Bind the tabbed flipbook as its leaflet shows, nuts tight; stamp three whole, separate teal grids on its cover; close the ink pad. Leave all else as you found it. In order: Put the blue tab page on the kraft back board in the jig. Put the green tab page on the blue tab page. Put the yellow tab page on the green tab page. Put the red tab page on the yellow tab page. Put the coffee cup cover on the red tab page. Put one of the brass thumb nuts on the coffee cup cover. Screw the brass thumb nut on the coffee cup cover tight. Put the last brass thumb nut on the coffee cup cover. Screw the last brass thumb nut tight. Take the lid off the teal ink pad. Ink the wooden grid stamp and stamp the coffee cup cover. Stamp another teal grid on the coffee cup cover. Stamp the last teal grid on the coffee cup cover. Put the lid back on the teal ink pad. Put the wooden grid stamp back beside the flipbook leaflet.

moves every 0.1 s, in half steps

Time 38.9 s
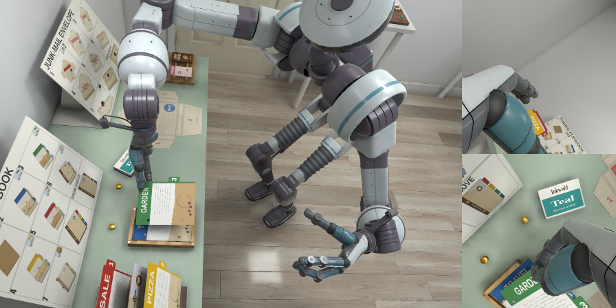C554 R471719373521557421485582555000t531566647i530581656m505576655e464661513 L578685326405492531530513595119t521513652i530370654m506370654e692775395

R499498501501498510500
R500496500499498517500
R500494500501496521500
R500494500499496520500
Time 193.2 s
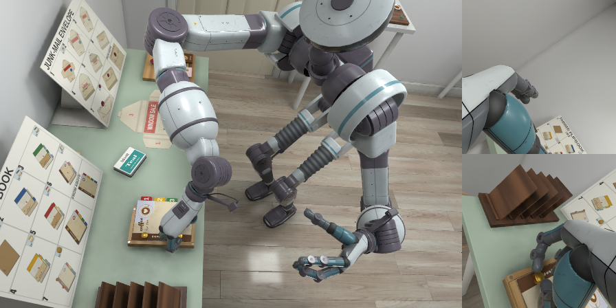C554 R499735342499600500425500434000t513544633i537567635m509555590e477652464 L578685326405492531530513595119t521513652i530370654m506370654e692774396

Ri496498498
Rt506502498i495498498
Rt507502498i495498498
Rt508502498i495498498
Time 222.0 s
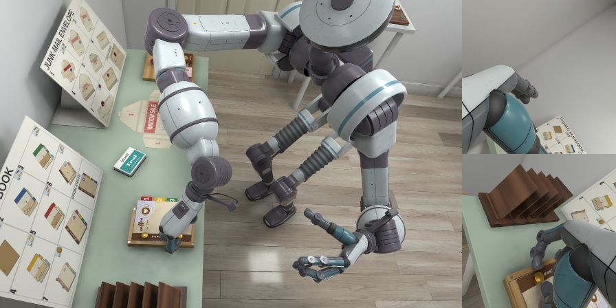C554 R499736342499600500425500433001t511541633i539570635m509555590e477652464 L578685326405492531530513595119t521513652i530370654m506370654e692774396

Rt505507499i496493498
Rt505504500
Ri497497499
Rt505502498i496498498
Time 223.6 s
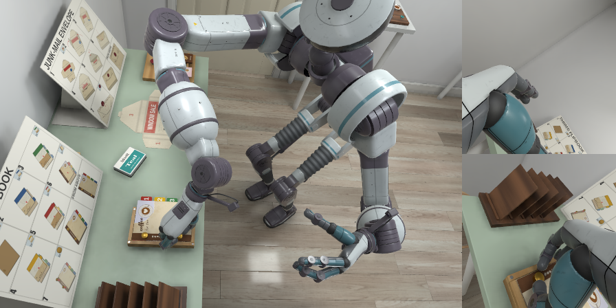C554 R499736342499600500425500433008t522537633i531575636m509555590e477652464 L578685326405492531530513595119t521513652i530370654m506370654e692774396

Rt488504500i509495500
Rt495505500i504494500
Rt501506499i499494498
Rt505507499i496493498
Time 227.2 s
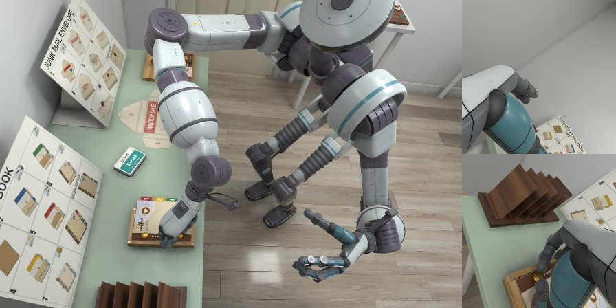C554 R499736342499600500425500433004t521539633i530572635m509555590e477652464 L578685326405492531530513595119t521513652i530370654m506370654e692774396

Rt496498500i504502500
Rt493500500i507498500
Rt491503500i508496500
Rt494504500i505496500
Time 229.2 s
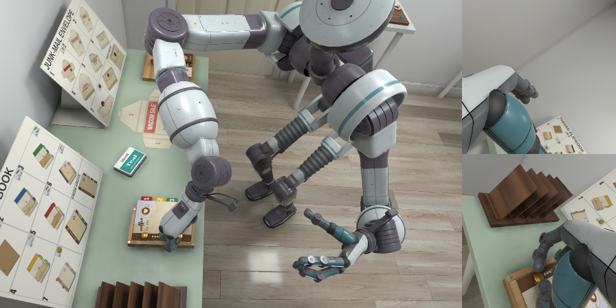C554 R499736342499600500425500434000t515542633i536569635m509555590e477652464 L578685326405492531530513595119t521513652i530370654m506370654e692774396

Rt500496500i500505500
Rt505497500i496504500
Rt509497500i492504500
Rt509498500i492503500
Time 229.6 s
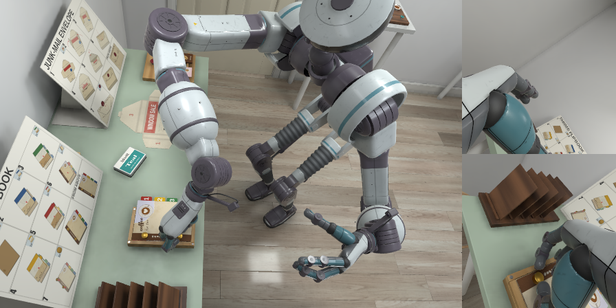C554 R499736342499600500425500434007t519537633i532575635m509555590e477652464 L578685326405492531530513595119t521513652i530370654m506370654e692774396

Rt499500500i500501500
Rt501501500i497504500m500500502
Rt502500500m500499503
Rt504500500i497503500
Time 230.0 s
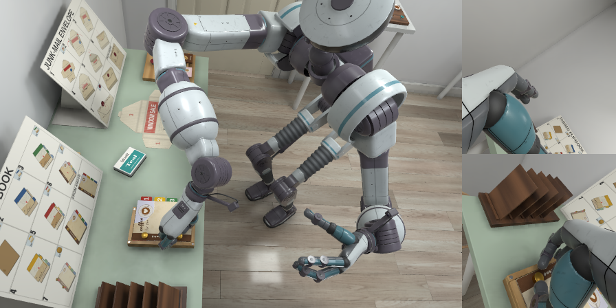C554 R499736342499600500425500434010t522537633i528579635m509555592e477652464 L578685326405492531530513595119t521513652i530370654m506370654e692774396

Rt502500500i499501500
R501498499i499500500
hold
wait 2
Rt500503500i500497500
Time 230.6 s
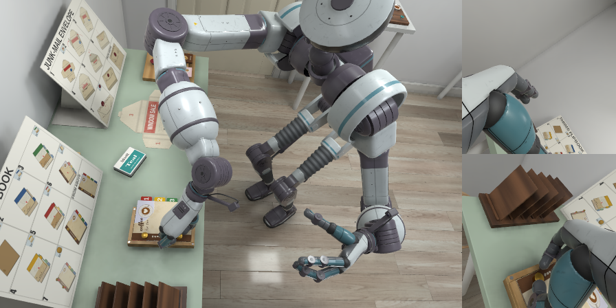C554 R499735342499600500425500434010t524537633i526580635m509554593e477652464 L578685326405492531530513595119t521513652i530370654m506370654e692774396

Rt500505500i501495500
Ri501495500
Rt500498500i501495500
Ri500495500
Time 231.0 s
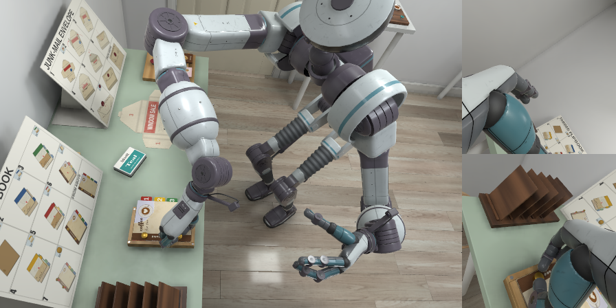C554 R500735342499600500425500434004t524539633i527573636m509554593e477652464 L578685326405492531530513595119t521513652i530370654m506370654e692774396

Ri500495500
Ri500498500
R500500500t500505498i500498498m500500499
Rm500500497
Rt500505499i500497499
Rt501505499i501496499m500500497
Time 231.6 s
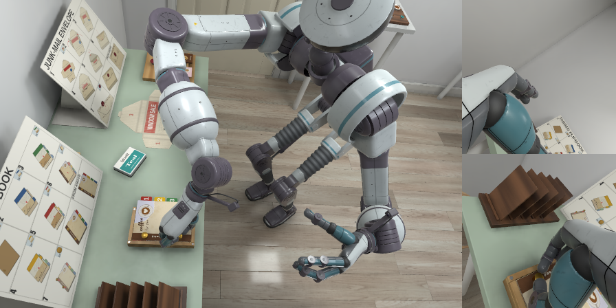C554 R499735342499600500425500434003t524539633i527571635m509554591e477652464 L578685326405492531530513595119t521513652i530370654m506370654e692774396

Ri501495498m500500497
R500502500500506500500t501506498i501494497m500500497
R500502500500520500500t501507497m500500497
R500502500500532500500t501508497i501493497
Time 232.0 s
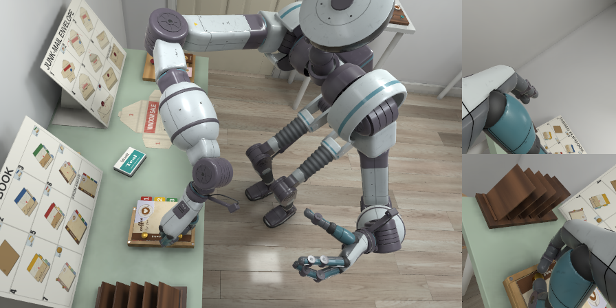C554 R499735342500600500422500438003t524539633i527571635m509554587e477652463 L578685326405492531530513595119t521513652i530370654m506370654e692774396

R501502501500538500500
R501502501500538500500
R501502501500538500500t501509497i502491496m500501498
R500502500501540501500t501510496i502491495
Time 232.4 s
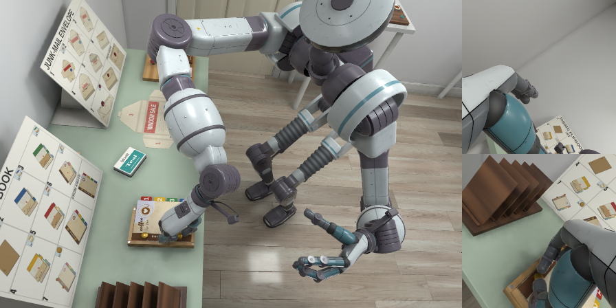C554 R499735342500600500408500460003t524539634i527571636m509554586e480653457 L578685326405492531530513595119t521513652i530370654m506370654e692774396

R501502501501540501500
R503502500501538501500t501511495i501490494m500500499
R503502500501538501500
R501502501500538500500t502512495i502489494m500500498
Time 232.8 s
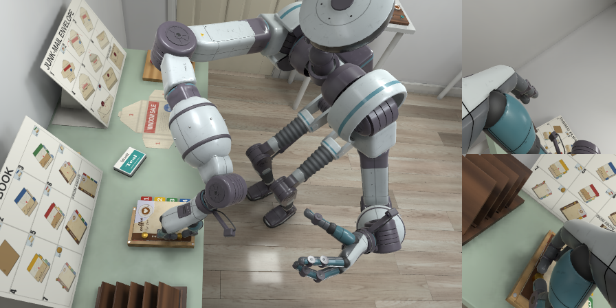C554 R500735342500600500401500487003t524539634i527571636m509555584e484654450 L577685326405492531530513595119t521513652i530370654m506370654e692774396

R501502501500538500500
R503502500501538501500t502513494i502488493m500500498
R503502500501538501500
R501502499501538501500t502514494i503487493m500500499
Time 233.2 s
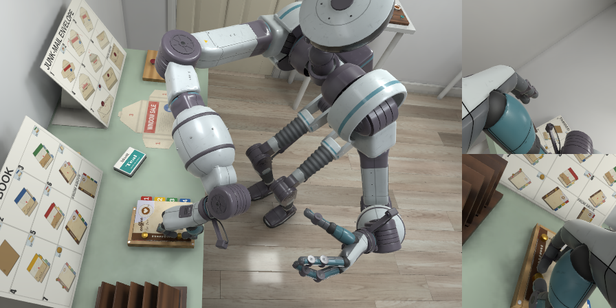C554 R500735342500600500401500513003t524540634i527571636m509555582e488656444 L577685326405492531530513595119t521513652i530370654m506370654e692774396

R503502500500538500500e517538471
R503502500500538500500t502515493i503486492m500500499e515548472
R503502500500538500500
R501502499501532501500t502516492i501485491m500501498
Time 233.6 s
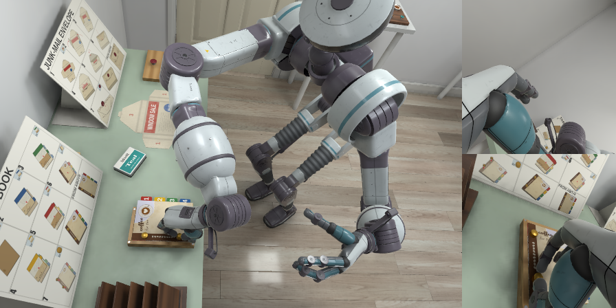C554 R500735342500600499408500539003t524540634i529571636m509555581e491663439 L577685326405492531530513595119t521513652i530370654m506370654e692774396

R501502499501518501500
hold
hold
Rt502513494i502487493
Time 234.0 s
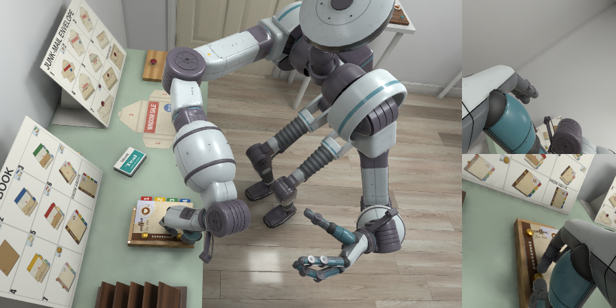C554 R500735342499600500412499547003t524540634i527571636m509556579e493664437 L577685326405492531530513595119t521513652i530370654m506370654e692774396

Rt501505498i501495498
Rt500499500i500501500
hold
Rt500499500
R500502500t500498500i500502500
Rt500496500i499504500
Rt500494500i499509500m500499503
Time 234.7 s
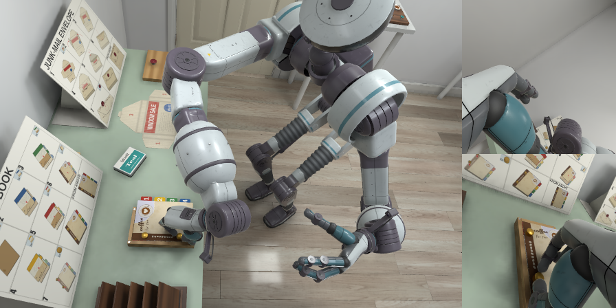C554 R500735342499600500411499546007t524538634i527574636m509556579e493664437 L578685326405492531530513595119t521513652i530370654m506370654e692774396

Rm500498508
Rt500499500m500498509
Ri500501499m500500509
Rt501502499
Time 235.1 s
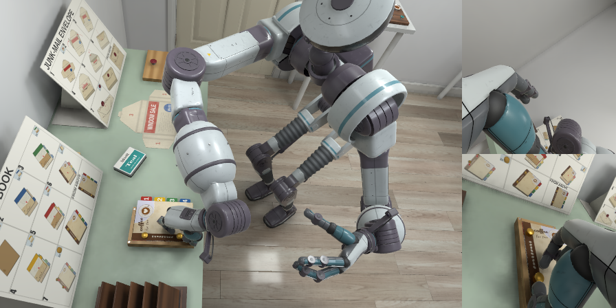C554 R500735342499600500411499546013t524534634i526581636m509554589e493664437 L578685326405492531530513595119t521513652i530370654m506370654e692774396

Rm500501504
hold
hold
R497500500501474499500
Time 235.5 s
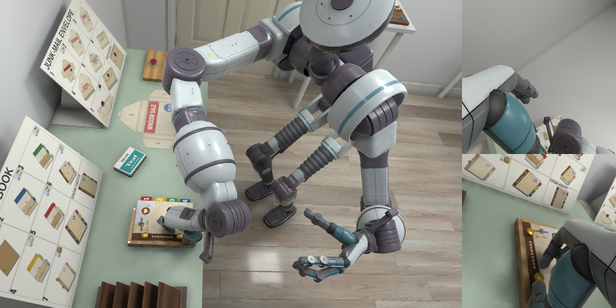C554 R500735342499600500411499546012t524535633i526581635m509555593e493664437 L578685326405492531530513595119t521513652i530370654m506370654e692774396

R497500500501446499500
R496498501500432500500
R497498500499430499500
R497500500499430499500
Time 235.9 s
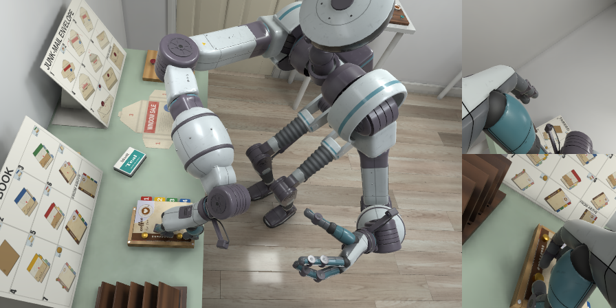C554 R500736342500600501400500501012t524536633i526581635m509555593e487659446 L578685326405492531530513595119t521513652i530370654m506370654e692774396

R497500497499430499500
R497498497499430499500
R499498499499430499500
R499498499499430499500
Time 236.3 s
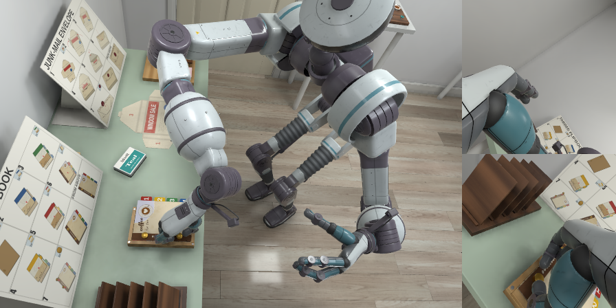C554 R499735342499600501411500454012t524536633i526581635m509555593e480657457 L578685326405492531530513595119t521513652i530370654m506370654e692774396

R499500499499436499500
R499500499499458499500
R500500500
hold
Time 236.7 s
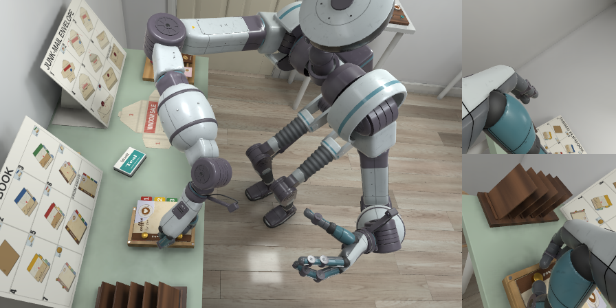C554 R499735342499600501425500434012t524536633i526581635m509555593e476657464 L577685326405492531530513595119t521513652i530370654m506370654e692774396

hold
hold
Rt499503500i500497500
Rt500504500i501495500
hold
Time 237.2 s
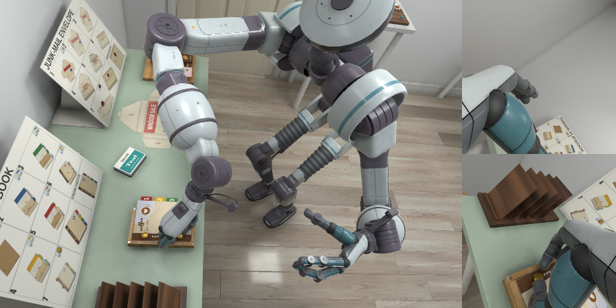C554 R499735342500600501425500434007t524538633i527577635m509555593e476657465 L578685326405492531530513595119t521513652i530370654m506370654e692774396

Rt500502500i500495500
Rt500497500i500496500
Ri500495500
Ri501495500
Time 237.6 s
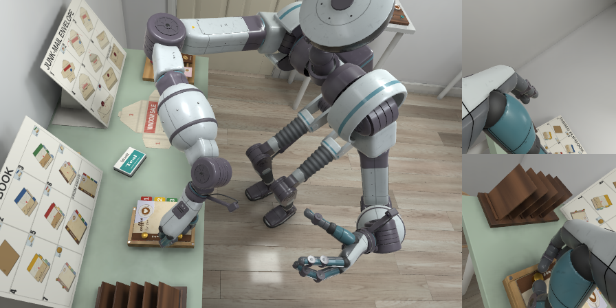C554 R499735342500600501425500434007t524536633i527572635m509555593e476657465 L578685326405492531530513595119t521513652i530370654m506370654e692774396

Ri500495500
Ri500501500
Rt500504499i500498498m500500499
Rm500499497
hold
Rt501503499i501496499m500500497
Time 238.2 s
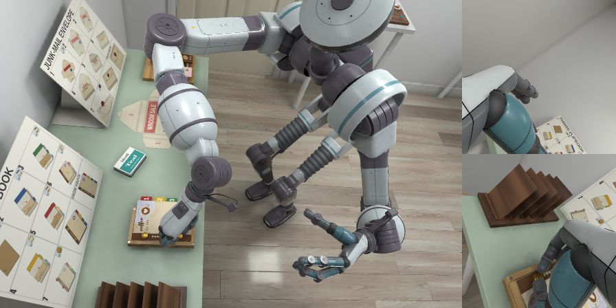C554 R499735342500600501425500434004t524538633i527570635m509554590e476657465 L578685326405492531530513595119t521513652i530370654m506370654e692774396

Rt501504499i501495499m500500497
R500500500500506500500i501494498
R501502501500522500500t500506498m500500498
R501502501500534500500i501493497m500500498
